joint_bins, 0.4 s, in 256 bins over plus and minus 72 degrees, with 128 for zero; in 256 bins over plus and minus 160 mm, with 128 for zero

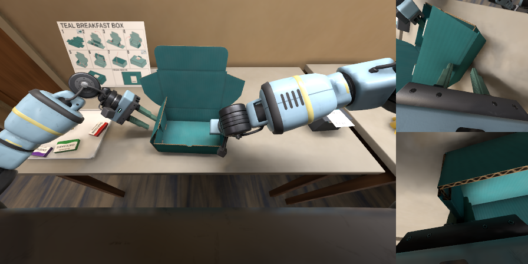R joints 130 24 -121 115 -122 67 -75, 512 -99 37, 46 -3 -89, 5 100 -1, 9. L joints 81 48 -49 97 -79 78 -130, 521 186 88, -3 -68 -74, -24 72 -65, 42. Torso joints 371. Base. Head 0 55. Camera 199 0 482, 57 0 -82, 0 -100 0

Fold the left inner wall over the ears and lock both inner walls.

128 128 128 128 128 128 128 0 144 118 115 134 107 142 143 107 128 128 128 128 128 128
